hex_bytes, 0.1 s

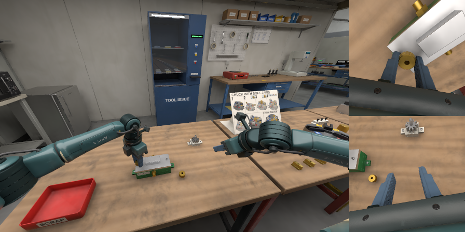R 195 336 367, -28 74 61, 91 0 42, 44. L -167 437 377, 0 100 -1, 76 -1 -65, 28. Base. Camera 506, 0 46 89, 100 0 0

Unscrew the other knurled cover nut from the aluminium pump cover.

8008008008008008009A88008008007F87F8587FFF800800800
